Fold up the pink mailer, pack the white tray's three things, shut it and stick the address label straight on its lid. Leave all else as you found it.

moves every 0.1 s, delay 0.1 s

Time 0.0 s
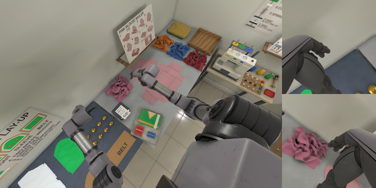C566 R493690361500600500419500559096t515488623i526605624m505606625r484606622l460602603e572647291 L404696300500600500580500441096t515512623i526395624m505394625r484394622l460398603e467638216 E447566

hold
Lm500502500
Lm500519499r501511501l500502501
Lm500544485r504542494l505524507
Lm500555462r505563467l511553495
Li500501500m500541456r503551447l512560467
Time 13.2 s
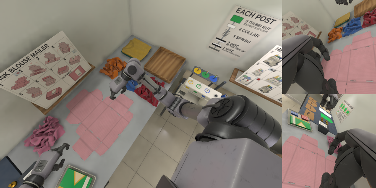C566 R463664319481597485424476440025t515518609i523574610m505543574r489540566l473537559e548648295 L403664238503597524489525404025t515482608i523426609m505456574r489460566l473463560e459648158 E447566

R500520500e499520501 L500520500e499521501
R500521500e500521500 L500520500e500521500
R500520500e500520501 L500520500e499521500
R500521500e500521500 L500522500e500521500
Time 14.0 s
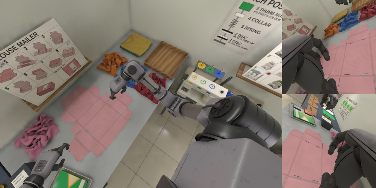C566 R463664319481597485424476440025t515518609i523574610m505543574r489540566l473537559e548648295 L403664238503597524489525404025t515482608i523426609m505456574r489460566l473463560e459648158 E447566

R500521500e500521500 L500521500e500521500
R500521500e499521500 L500521500e500521501
R500521500e499521500 L500521499e500522500
R500520500e499521500 L500521500e500521500
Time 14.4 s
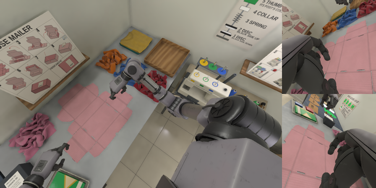C566 R463664319481597485424476440025t515518609i523574610m505543574r489540566l473537559e548648295 L403664238503597524489525404025t515482608i523426609m505456574r489460566l473463560e459648158 E447566

R500521500e499521500 L500521500e500521501
R500521500e499521500 L500521500e500522501
R500517500e499520501 L500517500e498520500
R500514500e499519502 L500514500e497519500
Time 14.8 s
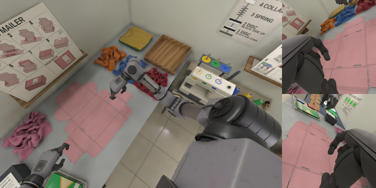C566 R463664319481597485424476440025t515518609i523574610m505543574r489540566l473537559e548648295 L403664238503597524489525404025t515482608i523426609m505456574r489460566l473463560e459648158 E447566

R500509500e499512502 L500508500e498512500
L500504500
hold
hold
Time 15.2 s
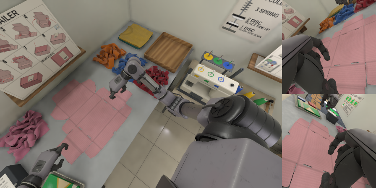C566 R463662319481597485424476440025t515518609i523574610m505543574r489540566l473537559e548647295 L403662238502597525489525404025t515482608i523426609m505456574r489460566l473463560e458647158 E447566

hold
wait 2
E513501
E539502
E573504
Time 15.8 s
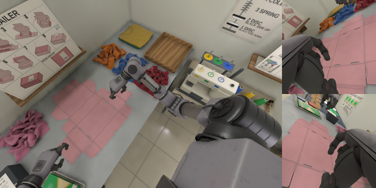C566 R466663320480597485422476442025t515518609i523574610m505543574r489540566l473537559e550647294 L403663240503597524487525404025t515482608i523426609m505456574r489460566l473463560e457647159 E448566

E606505
E628507
E637507
E630507
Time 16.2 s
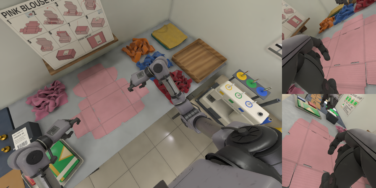C568 R505662327476597495405476480025t515518609i523574610m505543574r489540566l473537559e571646268 L415662281513597521447525419025t515482608i523426609m505456574r489460566l473463560e429647185 E473567

E607506
E573504
hold
hold
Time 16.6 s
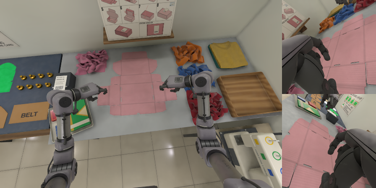C569 R544662316476597506406476522025t515518609i523574610m505543574r489540566l473537559e578646235 L443662313521597513418525449025t515482608i523426609m505456574r489460566l473463560e415646220 E498569

hold
hold
hold
hold
R500502503 L500502503
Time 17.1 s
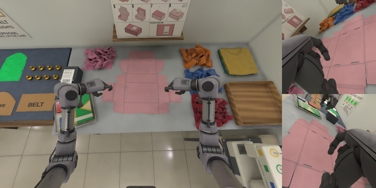C569 R547662315476597506406476525025t515518609i523574610m505543574r489540566l473537559e578646232 L446662315521597513416525451025t515482608i523426609m505456574r489460566l473463560e414646223 E500569

R499512517 L504512518499504500500
R498523533 L509523535500507500500
R497526542 L513526545500508500500
R497528543 L513528545500509501500
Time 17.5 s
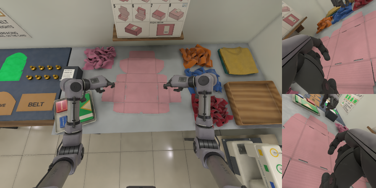C569 R546670326476597506406475525025t515518609i523574610m505543574r489540566l473537559e572643242 L449670327523597510412525458025t515482608i523426609m505456574r489460566l473463560e424645236 E500569

R497528541 L512528543500509501500
R497528540 L511528541501509501500
R497524535 L510523537501507501500
R498519529 L508518530501506501500
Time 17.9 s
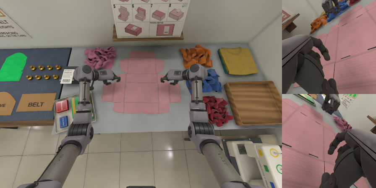C569 R545681343476597506407475525025t515518609i523574610m505543574r489540566l473537559e567634258 L454682344523597507408524470025t515482608i523426609m505456574r489460566l473463560e433634258 E500569

R499517524 L506517525500505501500
R499518517 L505519518500503500500
R499521509 L502521509
R500521500500500499500 L500522499501500501500
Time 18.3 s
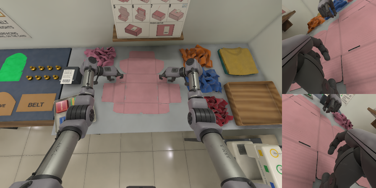C569 R544689350476597506407475525025t515518609i523574610m505543574r489540566l473537559e565623270 L456689352524597506406525475025t515482608i523426609m505456574r489460566l473463560e435619273 E500569

R500516497 L500517496501499502500
R500509499 L501510499501499501500
Lt500500501
hold
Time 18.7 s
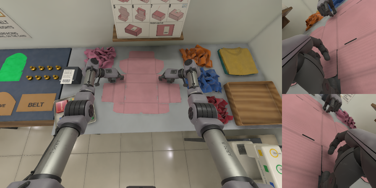C569 R544693351477597506406476525024t517520606i523574610m505543574r489540566l473537559e564620272 L456693352522597507406523475025t517481607i523426609m505456574r489460566l473463560e436617275 E500569

Rt498497503 L501505496t498501502
Lt498501503
Rt498496503 Lt497501503
Rt498496504
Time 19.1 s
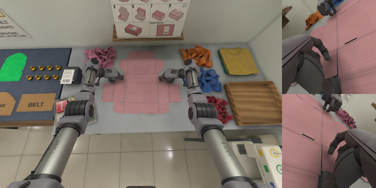C569 R544693351477597506406477525023t517520607i523574610m505543574r489540566l473537559e564620272 L456693352521597507406523474024t517481607i523426609m505456574r489460566l473463560e436618274 E500569

R497505495 L503505494t496502503
R495504493t497495504 L505504492499501498500
R494504490t497495504 L506504489
R496505487 L504505487
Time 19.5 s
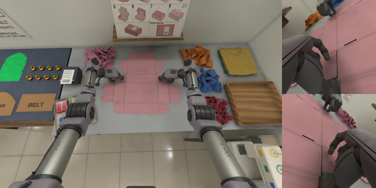C569 R543692350478597506406477525026t514518608i523574610m505543574r489540566l473537559e564624269 L457692351522597507406523475026t513482609i523426609m505456574r489460566l473463560e436621271 E500569

R499506484 L503506483
R500507480 L502505480t502501502
R501506479t502498502 L502505477t503502502
R501506476t503498502 L502505476
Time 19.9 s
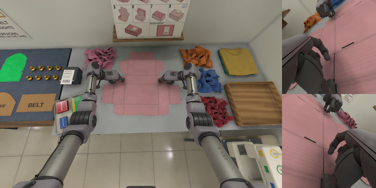C569 R543692345478597507406477525026t512518609i523574610m505543574r489540566l473537559e564632261 L458692345522597507406523475025t512481609i523426609m505456574r489460566l473463560e436631262 E500569

R502506475t504498502 L502506475t504502501
R502506475t505498501 L503506475t504502501
R502506476 L503506474t504502500
R502506476t504498501 L503506474t504502500
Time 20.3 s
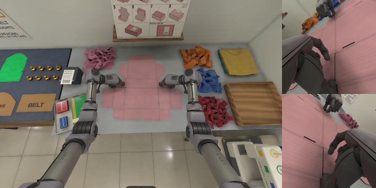C569 R544692337478597507406477525026t515518609i523574610m505543574r489540566l473537559e566639252 L458692337522597507406523475026t514482609i523426609m505456574r489460566l473463560e436639252 E500569

R501506477 L502505476t504501501
R501506478t503498501 L502505478
R501506480 L502505480
R500505483 L502505483
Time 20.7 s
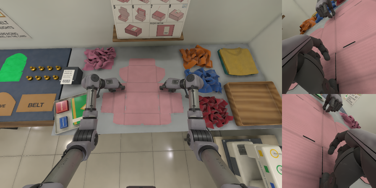C569 R545692330478597507406477525025t516518609i523574610m505543574r489540566l473537559e567643245 L459692330522597507406523475026t516482608i523426609m505456574r489460566l473463560e436643245 E500569

R500505487 L502505487t502500501
hold
R501503495 L500503495
R503499498 L498498497
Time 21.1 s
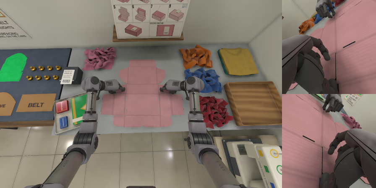C569 R545692328477597506406477525026t516518609i523574610m505543574r489540566l473537559e568644243 L459692328522597507406523475026t516482608i523426609m505456574r489460566l473463560e436644243 E500569

R504490499 L497489499499500499500
R503478501 L497478502
R502476489500499500500t498501499 L497477491500502500500t498500499
R503485467500496499500t498502499 L497485469500504502500t498499499
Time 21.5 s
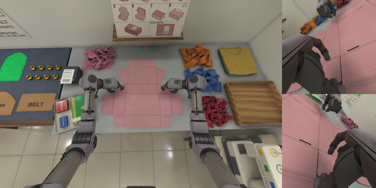C569 R547685327477597506406476524027t518517610i523574610m505543574r489540566l473537559e570644241 L458685327523597506406524476026t517482609i523426609m505456574r489460566l473463560e434644242 E500569

R503494448499493498500t498502499 L496493451499506503500
R503496445499493497500 L497496448498507502500
R503494449500493497500 L497494452499508502500
R503494450499493498500 L496494454499508502500
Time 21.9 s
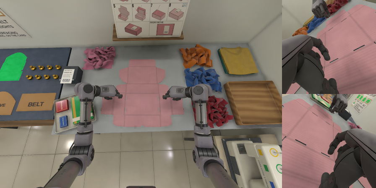C569 R548682306481598504403480515025t516518609i523574610m505543574r489540566l473537559e575649224 L456682307519598504403520485025t516481608i523426609m505456574r489460566l473463560e430650226 E500569

R503494446498492498500 L497495450499507503500
R503495446499492498500 L497495450499507503500
R504494447499493497500 L496494451499508502500
R504494447499493497500 L496494451498508502500
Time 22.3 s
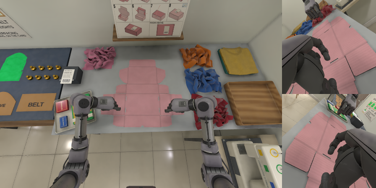C569 R550679283485599502401485505025t516518609i523574610m505543574r489540566l473537559e583649205 L455679286515599502401515496025t516481608i523426609m505456574r489460566l473463560e425651210 E500569

R502496461499494498500 L497496464499505502500
R501499482 L499498484499502501500
R500499498 L500499498
hold
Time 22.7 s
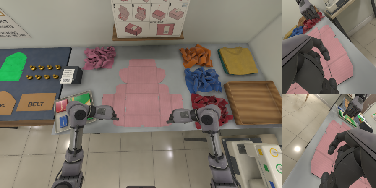C569 R550678273487599501401487500025t516518609i523574610m505543574r489540566l473537559e587647197 L454678277513599500401513500025t516481608i523426609m505456574r489460566l473463560e422651202 E500569

hold
R498508499 L502508499500500501500
R494520500500500498500 L505520500500500502500
R491528500500500497500 L507528500500501503500
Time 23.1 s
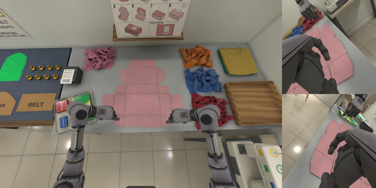C569 R549682273487599500401487500025t516518609i523574610m505543574r489540566l473537559e583649197 L455682277512599500401512500025t516481608i523426609m505456574r489460566l473463560e426652202 E500569

R489529499500500496500 L507529499500501504500
R492525499 L506525500500500503500
R495520500500500498500 L504520500
R497514500 L503514500
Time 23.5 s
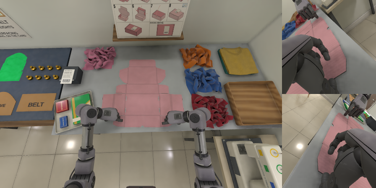C569 R546693273491600500400491500025t516518609i523574610m505543574r489540566l473537559e570652196 L457693277509600499400509501025t516481608i523426609m505456574r489460566l473463560e436653202 E500569

R497508500 L503508500
R498506499 L502505500
R498506499 L501505499t499499501
hold
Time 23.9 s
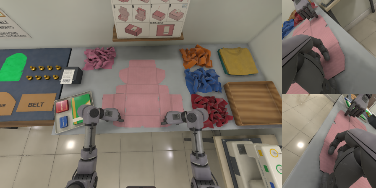C569 R546694273493600500400493500026t516517607i523574609m505543574r489540566l473537559e568652196 L458694277508600500400508500026t516482607i523426609m505456574r489460566l473463560e438653201 E500569

R499506499i500501501 Lt498499502i500500501
Rt499502502
hold
R499505499t498502502 L501504499i500499501
R497505499 L502504499t498499503
R494504499i500501502 L505503499i500499502
R493501500500500503500t498503503i500502502 L505500499500500498500t498498503
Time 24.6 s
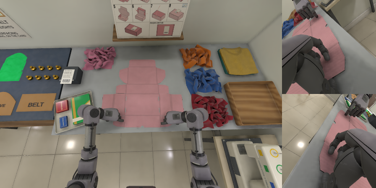C569 R545694273493600500400493500026t515518608i523573609m505543574r489540566l473537559e567652196 L458694277508600500400508500026t516483608i523426609m505456574r489460566l473463560e439653201 E500569

R496497499500500505500 L503496499500500496500i500499501
R497490499500500508500i500502501 L503489499500500492500
R496482500500500512500i500500499 L504481500500500488500t500496500i500500499
R493476501500500516500t501506499i500499499 L506476500500500484500
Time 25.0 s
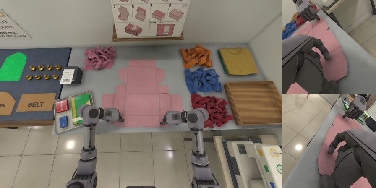C569 R543691273485599500401485500029t514515611i523575611m505543574r489540566l473537559e574651196 L460690277515599500401515500030t514486611i523425611m505456574r489460566l473463560e433653201 E500569

R490473500500500519500 L510474500500500481500t501492498
R486475500500500520500t502510497 L514475500500500480500t501490497
R483477500500500520500t502513497 L518478500500500480500t502488497
R479482499500500521500t502514497 L521483499499500479500t501488497
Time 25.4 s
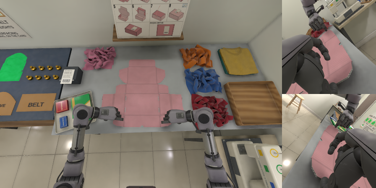C569 R539679273462592500408462500031t515513609i523574610m505543574r489540566l473537559e587647196 L464679277538592500408538500030t514486609i523425610m505456574r489460566l473463560e420650200 E500569

R477488498500500522500t501512498 L522488498499500479500t501489499
R476495498499500519500t501507499 L523495498500500482500
R475498499500500514500t501501500 L523498498500500487500t501498501
R476503500500500506500t500498502 L522503500t501501501
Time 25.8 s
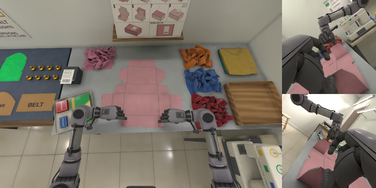C569 R530673273439579500421439500017t516527606i523574610m505543574r489540566l473537559e584648196 L474674277560580500420560500019t515475607i523425610m505456574r489460566l473463560e422651200 E500569

R477510500500500500500t500495503 L522509500500500500500t500503501
R477514500500500496500t500495502 L522513500500500504500t500504500
R477515500500500494500t500495501 L522516500500500506500t500504501
R479516500500500494500t499495501 L521517500500500506500t500504501
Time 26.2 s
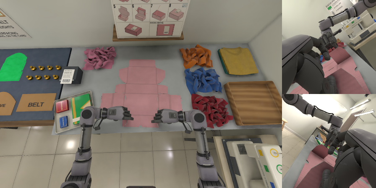C569 R520678273440580500420440500021t516523608i523574610m505543574r489540566l473537559e568652196 L484678277560580500420560500022t516478608i523425610m505456574r489460566l473463560e438653200 E500569

R482518500500500495500 L518518500500500506500t499504501
R485519500500500496500t499496501 L515519500t499503500
R490518500t500497500 L510517500500500502500
R493515500 L506515500t500501499
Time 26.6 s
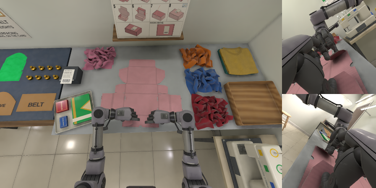C569 R513686273445584500416445500026t515518609i523574610m505543574r489540566l473537559e556653196 L491686277555584499416555500026t515482609i523425610m505456574r489460566l473463560e449653201 E500569

R497510500 L503511500
R498511498 L503512499
Rt498500500 L503512498t498501500
R502500498499499500500 L498502497500501499500
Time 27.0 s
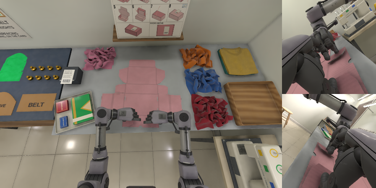C569 R512688273448585501415448500026t517518608i523574610m505543574r489540566l473537559e554653196 L491687277551586500414551499025t517481608i523425610m505456574r489460566l473463560e451653200 E500569

R510485498499499496500t498499500 L491486497500501503500t497502501
R517473499500499494500 L484474499500501505500
R522472501500500493500 L479472502500501506500
R522479502500500494500t501500500 L477479502500501506500
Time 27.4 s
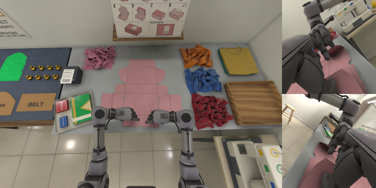C569 R518680273456590500410456500026t515518608i523574610m505543574r489540566l473537559e558653196 L486680277545590500410545500026t515482608i523425610m505456574r489460566l473463560e448653201 E500569

R522484504500500494500t501501500 L477484503499500506500t501499500
R523487510500500493500 L478487508499500507500
R522490519500500493500 L479490514500500508500
R521493528500500493500 L480493521500500508500
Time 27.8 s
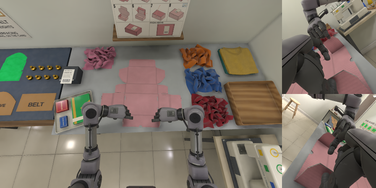C569 R528674276465594500406465500026t515518608i523574610m505543574r489540566l473537559e568653202 L476674279535594499406535500026t515482608i523425610m505456574r489460566l473463560e440653206 E500569

R520496533500500492500 L480496525500500508500
R518500538500500492500 L481500532500500507500
R517504543500500493500 L483505539500500507500
R516508547500500494500 L484508546500500506500
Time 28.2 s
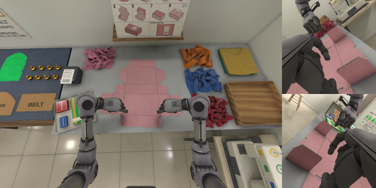C569 R537673291475597500403475501025t515518608i523574610m505543574r489540566l473537559e569651219 L467673291525597499403525500025t515481608i523425610m505456574r489460566l473463560e436652220 E500569

R516510549500500494500 L486510549501500505500
R514512548500500494500 L486512549501500506500
R513512547501500494500 L487512548501500506500
R511513542501500494500 L490513545501500506500
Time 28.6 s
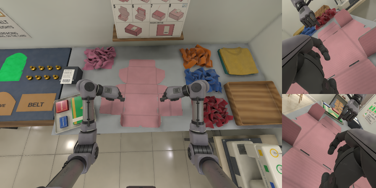C569 R543678311483599499401483500025t515519608i523574610m505543574r489540566l473537559e567646239 L460678312517599499401517500025t515481608i523425610m505456574r489460566l473463560e437646240 E500569

R508513535501500495500 L492513541501500505500
R505514530501500496500 L494514537500500504500
R504514527501500496500 L496514535501500504500
R503511519 L498511526501500503500
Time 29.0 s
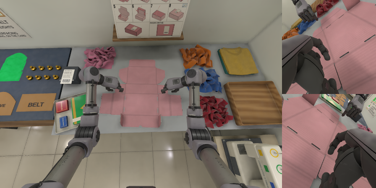C569 R547683326489599499401489500025t515518608i523574610m505543574r489540566l473537559e564639253 L457683329511599498401511501025t515481608i523425610m505456574r489460566l473463560e439636256 E500569

R502505508501500498500 L500505512
hold
hold
R499502499 L500502500
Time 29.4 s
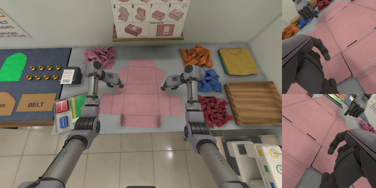C569 R548685330491600500400491500025t515518608i523574610m505543574r489540566l473537559e563637254 L456685334509600499400509501025t515481608i523425610m505456574r489460566l473463560e440634259 E500569

R494509498500502500500 L499510502501501500500
R490518496500503500500 L498518503500502500500
R491521496 L499521501
R495518499 L501517501
